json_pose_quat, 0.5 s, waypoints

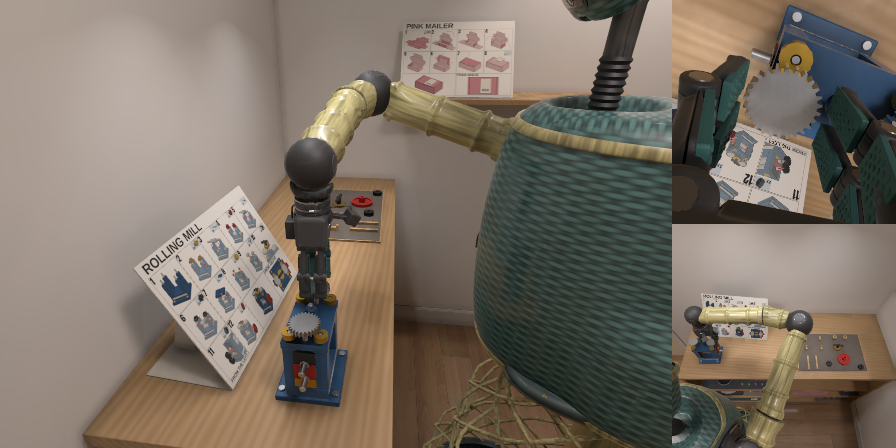R 431 277 201, 0 0 -100, -49 87 0, 58. Base. Camera 43 771 624, 51 -74 -44, -83 -56 -1
{"arm": {"position": [0.431, 0.277, 0.201], "rotation": [0.001, -0.254, 0.967, 0.001], "gripper": 0.058}, "base": [0.000, 0.000, 0.000]}

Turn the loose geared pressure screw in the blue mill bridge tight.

{"arm": {"position": [0.432, 0.277, 0.196], "rotation": [0.000, -0.681, 0.732, 0.002]}}
